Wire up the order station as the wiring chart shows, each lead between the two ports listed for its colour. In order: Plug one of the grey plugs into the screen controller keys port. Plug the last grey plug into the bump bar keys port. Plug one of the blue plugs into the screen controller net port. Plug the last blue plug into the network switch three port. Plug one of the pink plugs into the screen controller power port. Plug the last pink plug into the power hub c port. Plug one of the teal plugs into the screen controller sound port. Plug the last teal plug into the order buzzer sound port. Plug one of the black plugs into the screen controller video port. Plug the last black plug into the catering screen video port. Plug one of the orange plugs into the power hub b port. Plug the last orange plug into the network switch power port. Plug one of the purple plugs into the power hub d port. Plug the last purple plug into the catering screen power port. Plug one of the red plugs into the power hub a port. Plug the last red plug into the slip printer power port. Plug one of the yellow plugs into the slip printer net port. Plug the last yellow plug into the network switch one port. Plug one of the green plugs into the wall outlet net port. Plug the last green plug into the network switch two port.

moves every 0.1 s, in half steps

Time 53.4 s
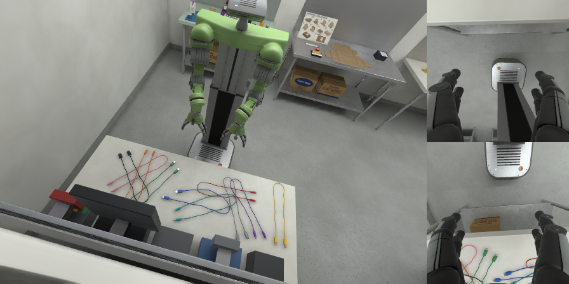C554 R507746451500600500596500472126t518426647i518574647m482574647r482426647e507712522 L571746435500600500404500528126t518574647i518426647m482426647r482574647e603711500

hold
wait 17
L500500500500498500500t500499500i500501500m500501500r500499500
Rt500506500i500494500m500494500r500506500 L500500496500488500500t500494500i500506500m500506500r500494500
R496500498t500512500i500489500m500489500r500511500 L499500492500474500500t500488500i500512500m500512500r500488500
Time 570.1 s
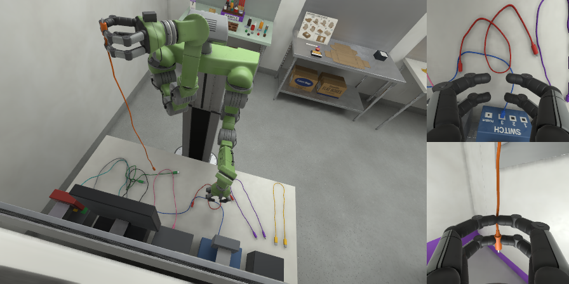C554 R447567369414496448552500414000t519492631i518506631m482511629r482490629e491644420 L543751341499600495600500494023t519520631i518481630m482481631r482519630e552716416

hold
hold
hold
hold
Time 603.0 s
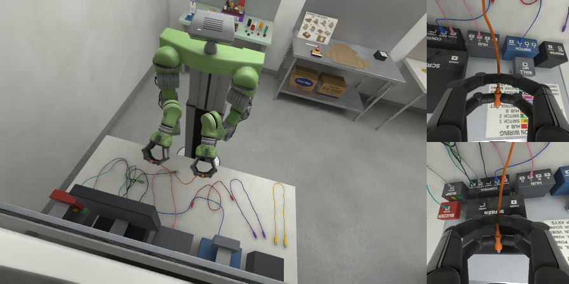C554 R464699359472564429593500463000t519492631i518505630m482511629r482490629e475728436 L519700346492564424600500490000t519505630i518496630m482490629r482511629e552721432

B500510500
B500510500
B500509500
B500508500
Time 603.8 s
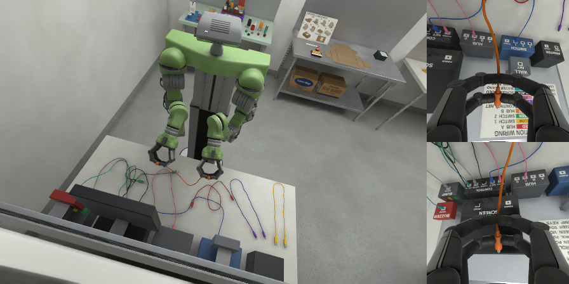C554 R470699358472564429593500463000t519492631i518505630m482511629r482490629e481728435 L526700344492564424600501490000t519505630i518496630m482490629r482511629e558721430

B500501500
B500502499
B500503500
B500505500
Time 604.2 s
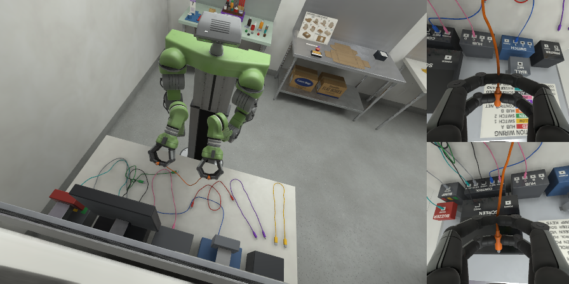C554 R470699358472564429593500463000t519492631i518505630m482511629r482490629e482728435 L526700344492564424600500490000t519505630i518496630m482490629r482511629e559721430

B500506500
B500508500
B500509500
B500510500
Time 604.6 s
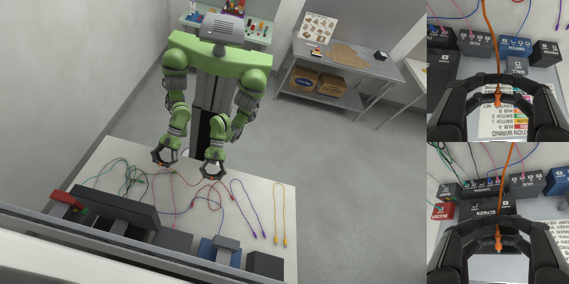C554 R473699357472564429593500463000t519492631i518505630m482510629r482490629e485728434 L529700343492564424600500490000t519505630i518496630m482490629r482511629e562721429

B500510500
B500510500
B500510500
B500510500
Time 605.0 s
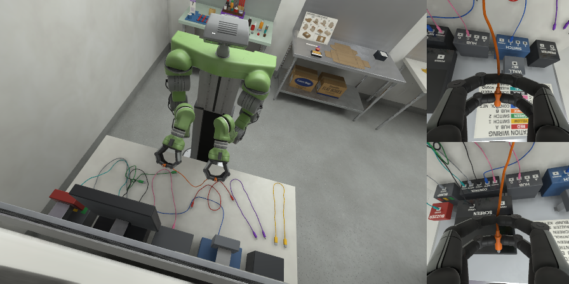C554 R478699356472564429593500463000t519492631i518505630m482510629r482490629e489728433 L533700342492564424600500490000t519505630i518496630m482490629r482511629e566721428

B500510500
B500509500
B500508500
B500506500
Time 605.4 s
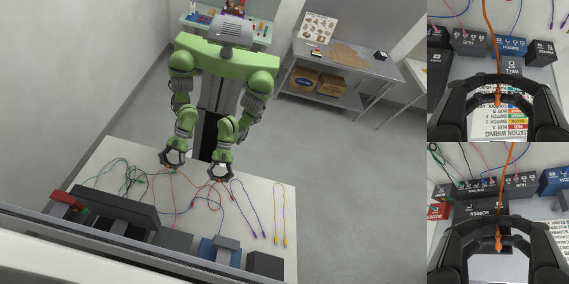C554 R482699355472564429593500463000t519492631i518505630m482511629r482490629e493728432 L537700342492564424600501490000t519505630i518496630m482490629r482511629e570721427

B500505500
hold
B500502500
hold
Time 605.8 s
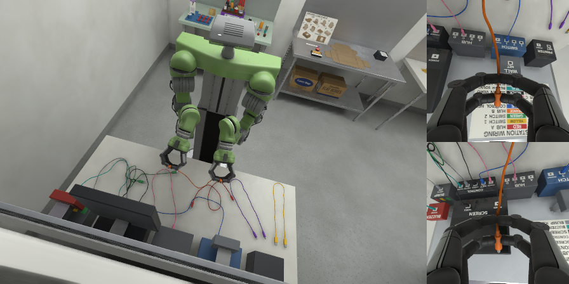C554 R483699355472564429593500463000t519492631i518505630m482511629r482490629e494728432 L539700341492564424600500490000t519505630i518496630m482490629r482511629e571721427

B500502500
B500503500
B500505500
B500507500
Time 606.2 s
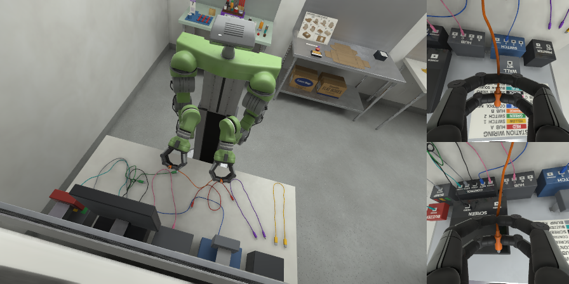C554 R484699354472564429593500463000t519492631i518505630m482510629r482490629e495728431 L540700341492564424600500490000t519505630i518496630m482490629r482511629e572721427

B500508500
B500509500
B500510500
B500510500
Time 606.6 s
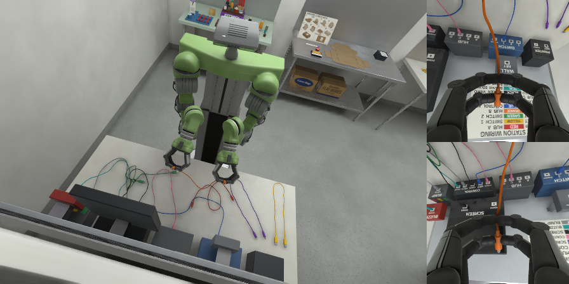C554 R488699353472564429593500463000t519492631i518505630m482510629r482490629e499728430 L543700340492564424600500490000t519505630i518496630m482490629r482511629e576721426

B500510500
B500510500
B500511499
B500510499
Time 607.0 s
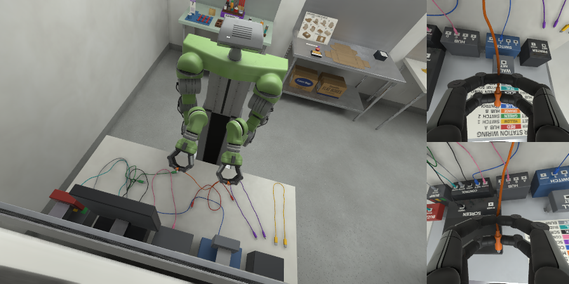C554 R492699352472564429593500463000t519492631i518505630m482510629r482490629e503728429 L547700339492564424600500490000t519505630i518496630m482490629r482511629e580721425

B500509500
B500507501
B500506500
B500505500
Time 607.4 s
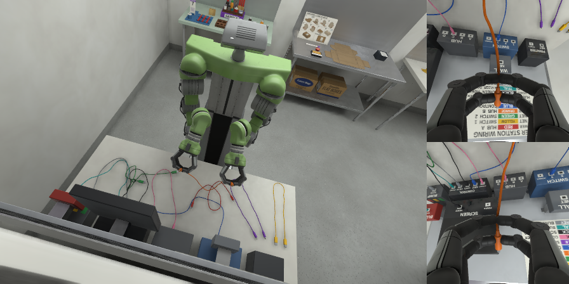C554 R495699352472564429593500463000t519492631i518505630m482510629r482490629e506728429 L551700338492564424600501490000t519505630i518496630m482490629r482511629e583721424

hold
hold
B500501500
B500504500
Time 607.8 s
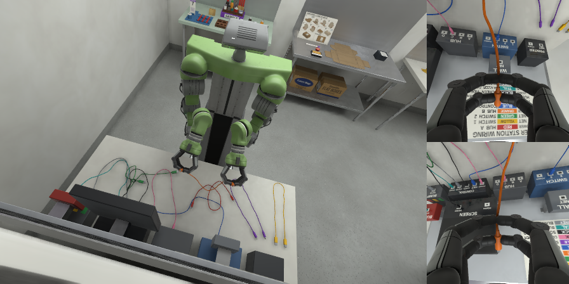C554 R496699351472564429593500463000t519492631i518505630m482510629r482490629e507728428 L552700338492564424600500490000t519505630i518496630m482490629r482511629e584721424

B500507500
B500508500
B500509500
B500508500
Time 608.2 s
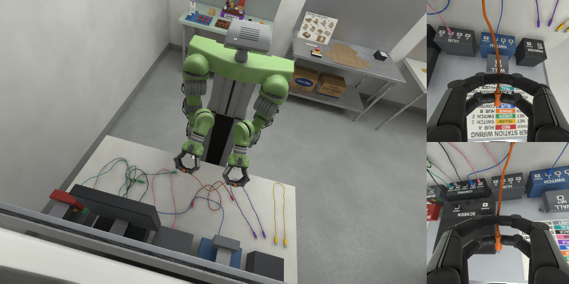C554 R499699351472564429593500463000t519492631i518505630m482510629r482490629e510728428 L555700337492564424600500490000t519505630i518496630m482490629r482511629e587721423

B500506499
B500503499
hold
hold
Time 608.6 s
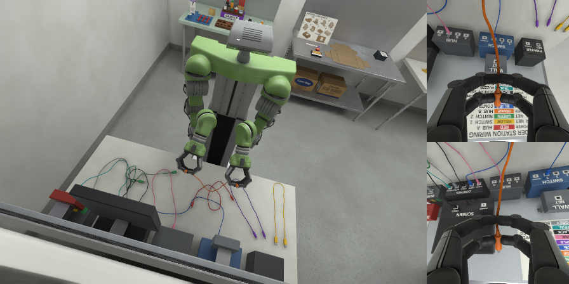C554 R501699350472564429593500463000t519492631i518505630m482511629r482490629e512728427 L556700337492564424599501490000t519505630i518496630m482490629r482511629e589721422

hold
hold
hold
hold
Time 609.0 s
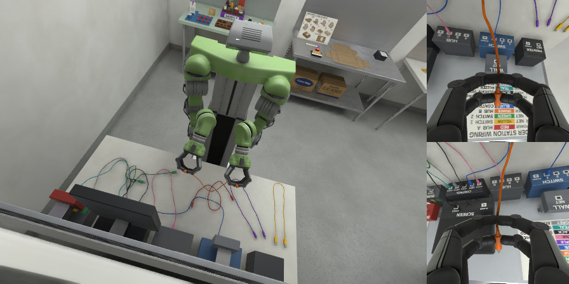C554 R500699350472564429593500463000t519492631i518505630m482511629r482490629e512728427 L556700337492564424599500490000t519505630i518496630m482490629r482511629e589721422

hold
hold
hold
hold
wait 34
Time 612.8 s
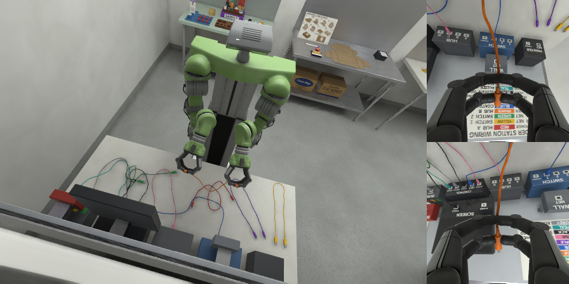C554 R500699350472564429593500463000t519492631i518505630m482511629r482490629e512728427 L556700337492564424599500490000t519505630i518496630m482490629r482511629e589721422

R500506502502500498500 L496512498504500498500
R500516502506498497500 L491530493510502497500
R498532500513498495500 L484560484521502494500
R496548498517496494500 L478586477529502493500
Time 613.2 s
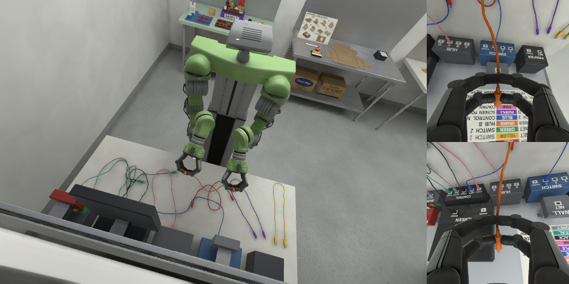C554 R500704350474569433593500464000t519492631i518505630m482511629r482490629e511729428 L554709334493572431599499489000t519505630i518496630m482490629r482511629e588721421

R492564495521496492500 L473604471535504492500
R492574495525494491500 L469612468537506490500
R494578495527494491500 L469614468540506488500
R494578495529494489500 L469614468538504488500
